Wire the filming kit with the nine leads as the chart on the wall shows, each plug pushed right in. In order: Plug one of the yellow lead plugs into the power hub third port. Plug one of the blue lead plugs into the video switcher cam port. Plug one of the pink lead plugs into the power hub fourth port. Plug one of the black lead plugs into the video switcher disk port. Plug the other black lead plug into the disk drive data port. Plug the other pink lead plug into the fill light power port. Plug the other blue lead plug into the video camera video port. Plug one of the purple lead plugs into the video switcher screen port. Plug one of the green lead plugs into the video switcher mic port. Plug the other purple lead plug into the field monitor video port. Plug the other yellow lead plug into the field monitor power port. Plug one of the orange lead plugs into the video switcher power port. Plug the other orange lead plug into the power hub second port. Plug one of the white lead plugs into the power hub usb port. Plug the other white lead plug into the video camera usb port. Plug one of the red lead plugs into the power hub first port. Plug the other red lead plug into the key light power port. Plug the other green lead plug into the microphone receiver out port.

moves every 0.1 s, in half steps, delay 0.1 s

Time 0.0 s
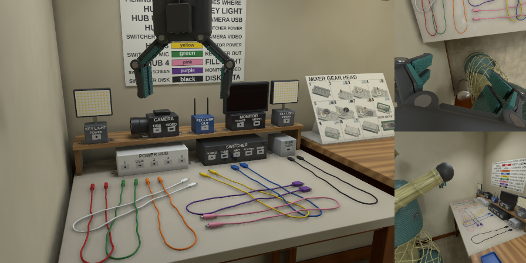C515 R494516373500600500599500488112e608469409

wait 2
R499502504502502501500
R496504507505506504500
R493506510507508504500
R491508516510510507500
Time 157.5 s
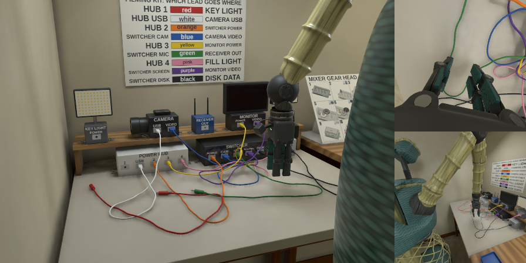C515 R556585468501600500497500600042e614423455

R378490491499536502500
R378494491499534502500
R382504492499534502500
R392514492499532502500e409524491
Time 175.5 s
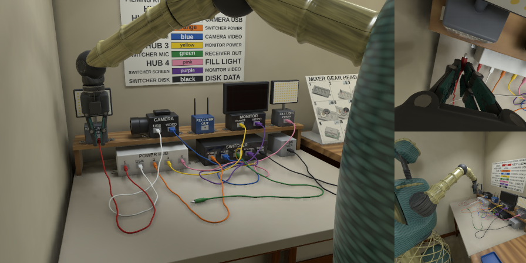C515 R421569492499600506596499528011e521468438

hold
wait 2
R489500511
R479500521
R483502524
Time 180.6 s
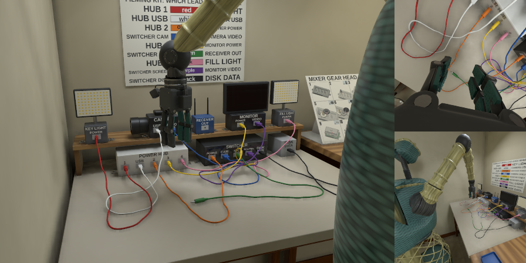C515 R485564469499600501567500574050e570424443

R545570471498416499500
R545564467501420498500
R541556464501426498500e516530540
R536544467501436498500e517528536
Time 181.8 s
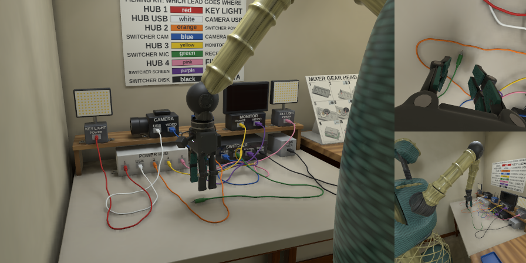C515 R503589456500600500464500593050e579438461

R510538493500504500500
R508548494
R505546497500502500500
R502536499
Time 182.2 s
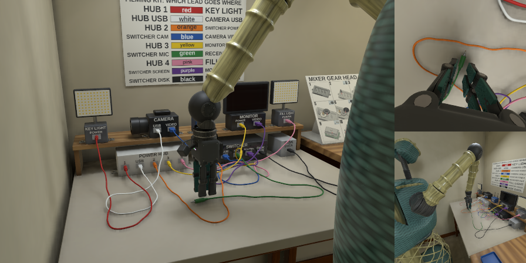C515 R504596454500600500466500594020e574440461

R500524500
R500512500
hold
R500504500500500500480
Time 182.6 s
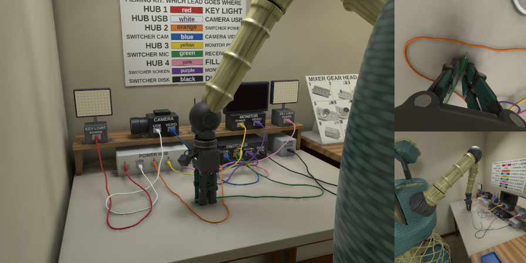C515 R505601454500600500467500594020e570443461

hold
hold
hold
hold
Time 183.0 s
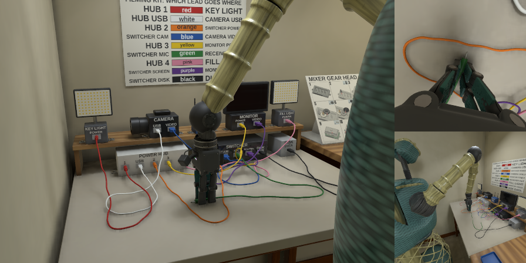C515 R505601454500600500467500594010e570443461

hold
R501482498
R501458498e530480498
R500430500e549468497
R500414500e560462494
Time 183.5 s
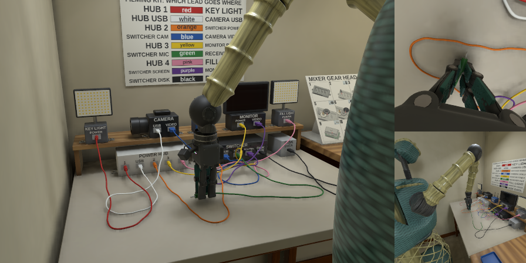C515 R505597454500600500467500594010e573440461

R498406499e565460491
R501410502501504498500e561464488
R504422514501514498500
R509442527500528500500
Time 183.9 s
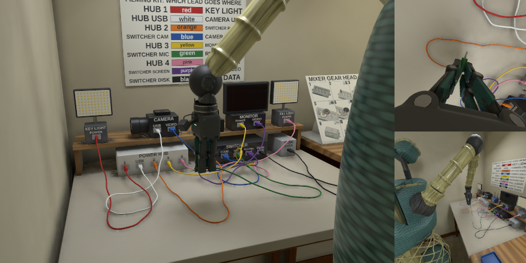C515 R505575455500600500469500595010e586431458

R514468547498546499500
R518488563500564500500
R521496574500574500500e503488488
R522496577500576500500e500490492
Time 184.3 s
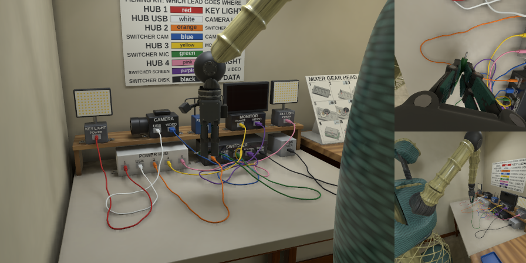C515 R508569467500600500509500600010e593427455

R524498577500578500500e494492490
R523500579502578499500e489492487
R523500579502578499500e487494488
R523498579502576499500e484496491
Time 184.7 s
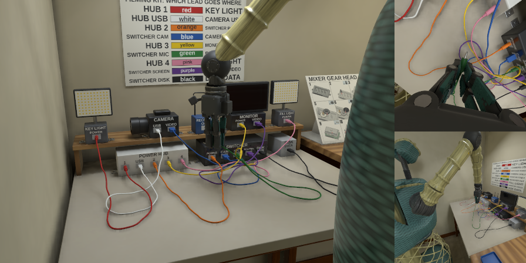C515 R514569484500600499564500577010e592425454

R518498584502570501500
R509498586502560501500
R500500581501542498500
R492500573501524498500
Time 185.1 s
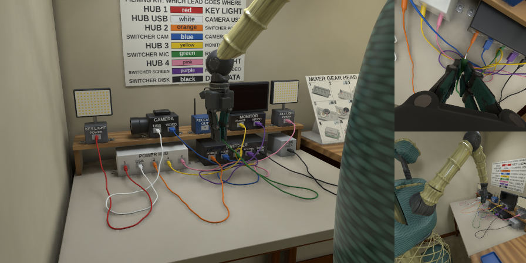C515 R517569503500600500593500537010e589426454

R488500563502512501500
R489500555502506501500
R489498540
R491500524
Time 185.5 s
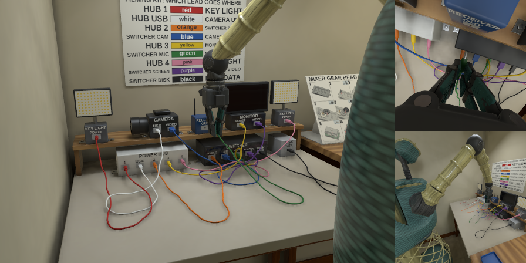C515 R515569516501600500596499529010e586432459

R495500511
hold
hold
hold
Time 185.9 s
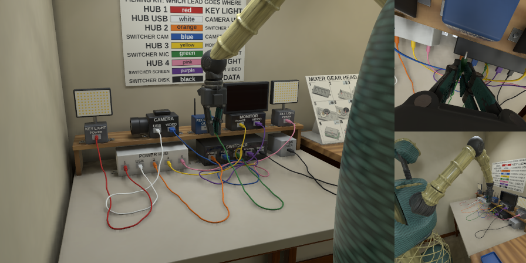C515 R514569519501600500596499529010e585434460

hold
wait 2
R490498512
R478500525e493520517
R480502528e495522517
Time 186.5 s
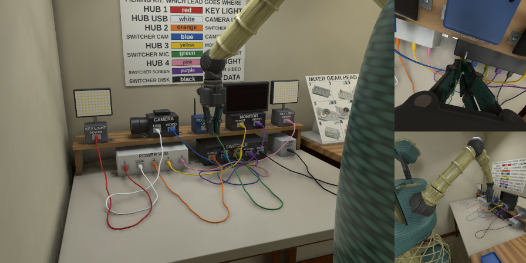C515 R513569520501600500596499529010e584434460

R487500525e497516512
R492498521e495512509
R493498519
R491498524
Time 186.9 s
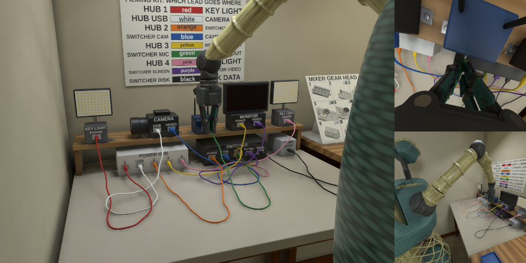C515 R510569525501600500596499529011e583438464

R493500525
R495500519
hold
hold
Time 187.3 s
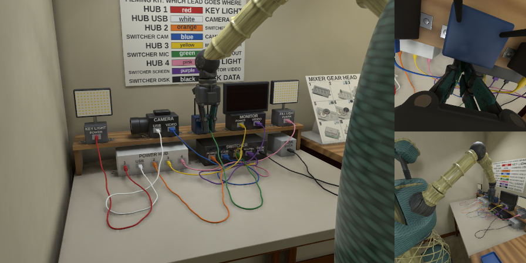C515 R510569527501600498596499529010e583441465

hold
R498502506507500504500
R501502496511500505500
R502502494510500503500
R501500496506500502500
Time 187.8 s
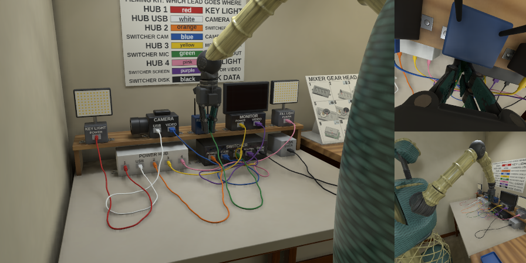C515 R510569527499600504596500529010e583438463

R500500500504500501500
R498498506
R497498512
R496498515
